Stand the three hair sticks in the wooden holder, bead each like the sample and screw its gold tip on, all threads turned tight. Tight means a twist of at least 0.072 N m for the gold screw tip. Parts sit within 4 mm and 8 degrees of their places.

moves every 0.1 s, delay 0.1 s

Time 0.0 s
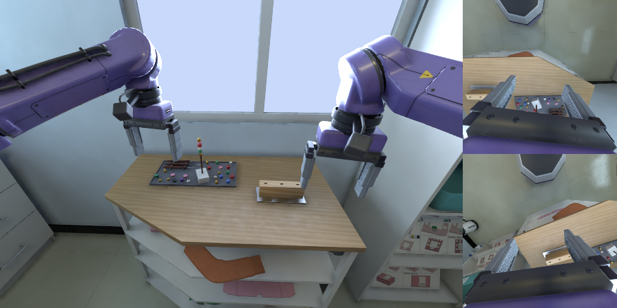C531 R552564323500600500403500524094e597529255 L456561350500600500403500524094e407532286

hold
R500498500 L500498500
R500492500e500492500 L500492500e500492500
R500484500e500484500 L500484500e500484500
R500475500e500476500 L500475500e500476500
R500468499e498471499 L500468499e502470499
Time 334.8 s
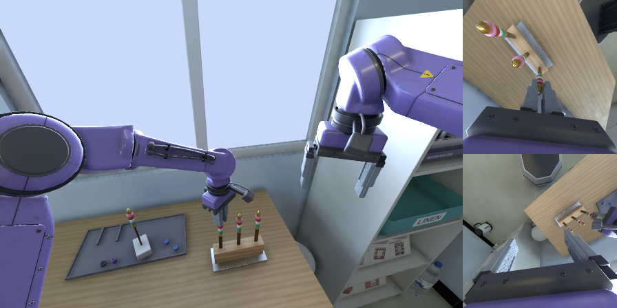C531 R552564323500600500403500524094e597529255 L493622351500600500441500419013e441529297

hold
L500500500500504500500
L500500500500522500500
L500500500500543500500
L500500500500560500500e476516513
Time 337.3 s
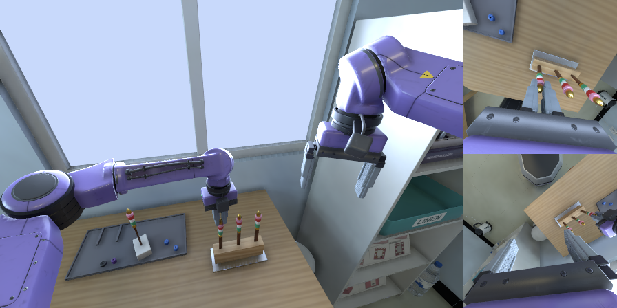C531 R552564323500600500403500524094e597529255 L493622351500600500600500502013e419563311

L500500499500568499500
L500500499500550499500
L500501498500530500500
hold
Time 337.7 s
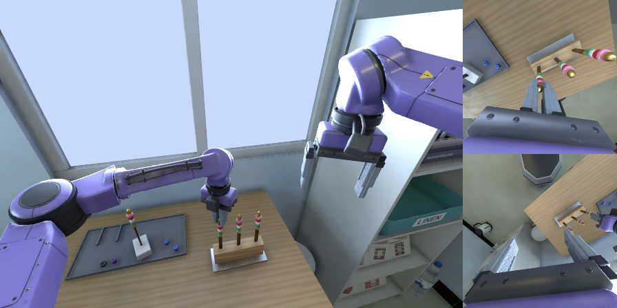C531 R552564323500600500403500524094e597529255 L493622351500600500585500448014e418568312

L501500498
hold
hold
L501500498500523500500
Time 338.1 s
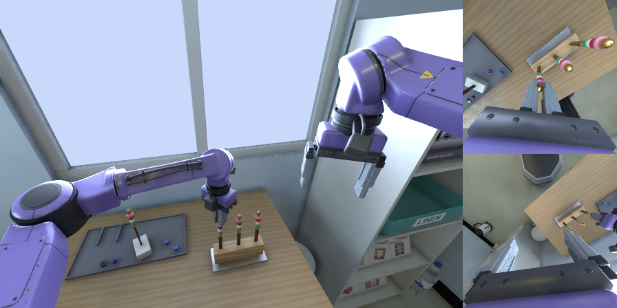C531 R552564323500600500403500524094e597529255 L493622351500600500582500442014e418568312

L500500498500546500500e500513502
L500500498500565500500
L501500499500568500500e499522502
L501500500500551500500
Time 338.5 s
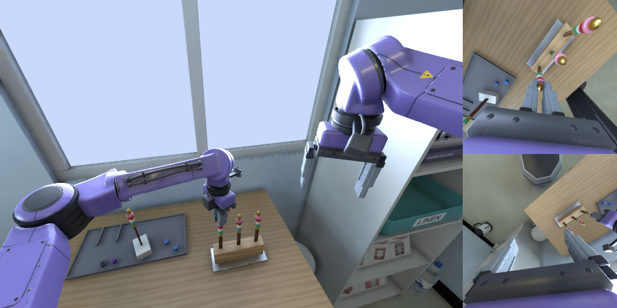C531 R552564323500600500403500524094e597529255 L493622351500600500547500412014e418572313

L500500500500530500500
hold
hold
hold
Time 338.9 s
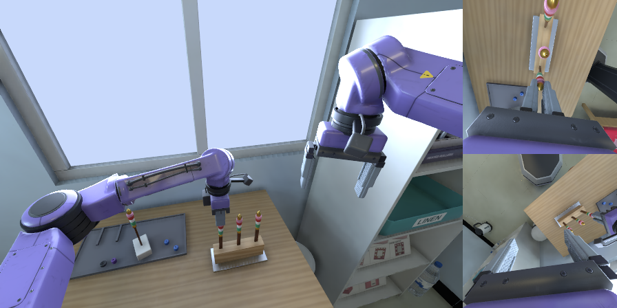C531 R552564323500600500403500524094e597529255 L493622351500600500514500401014e418575313

hold
L501500499499501500510
hold
hold
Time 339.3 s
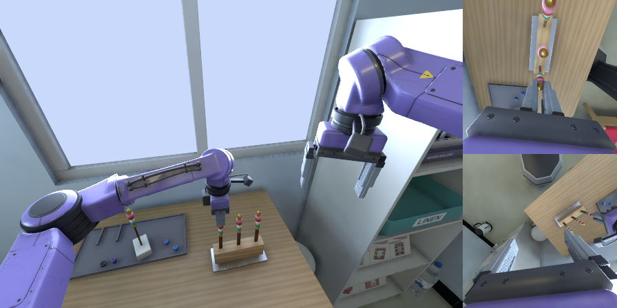C531 R552564323500600500403500524094e597529255 L493622351500600500513500401024e418575313

L500500500500500500500
L500497500
L500490500
L497482493500500500516
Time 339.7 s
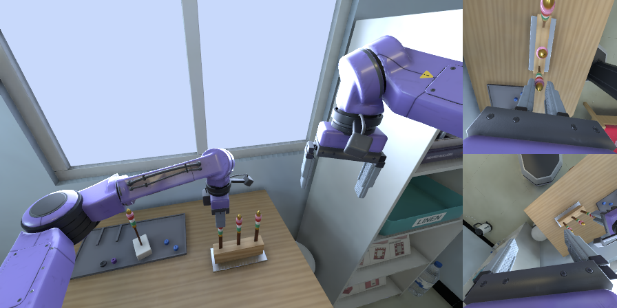C531 R552564323500600500403500524094e597529255 L493622351500600500513500401024e418574313

L491475480
L483475464500500500540
L475479449500500500526
L471484440500500500523
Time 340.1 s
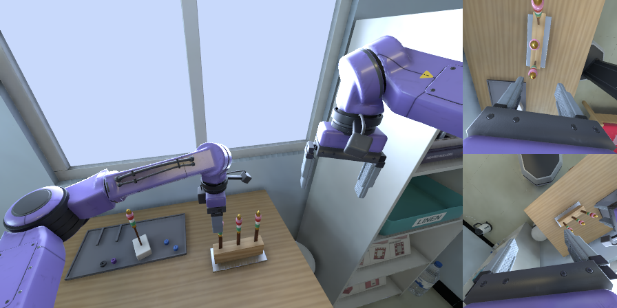C531 R552564323500600500403500524094e597529255 L489614342500600500513500401066e412570310

L471488438e459494475
L475491446499500500507
L481493459
L488496473
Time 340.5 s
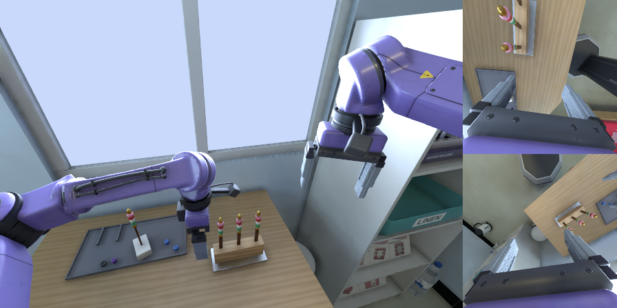C531 R552564323500600500403500524094e597529255 L480611324501600501513501401094e400568302

hold
hold
L499500498
hold
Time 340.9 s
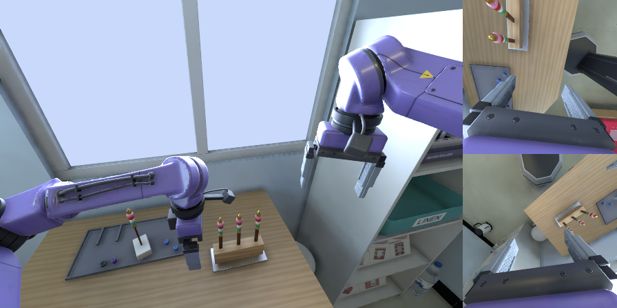C531 R552564323500600500403500524094e597529255 L479610321500600500513500401094e398568301

hold
hold
hold
hold
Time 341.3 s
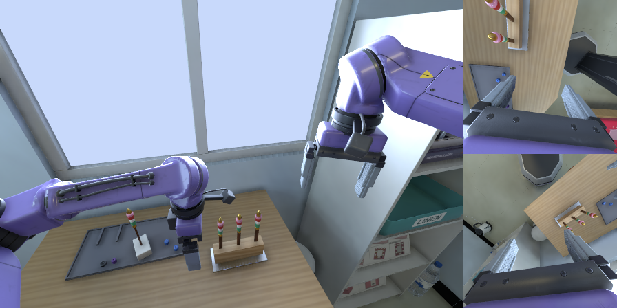C531 R552564323500600500403500524094e597529255 L479610321500600500513500401094e398568301

hold
hold
hold
hold
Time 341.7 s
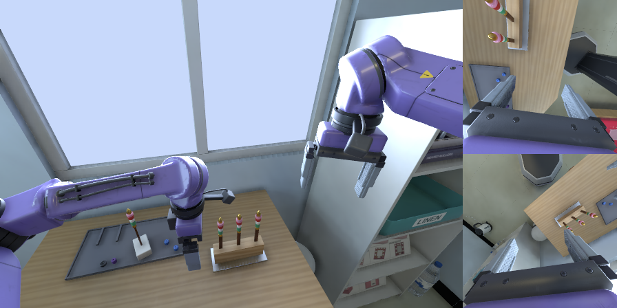C531 R552564323500600500403500524094e597529255 L479610321500600500513500401094e398568301

done
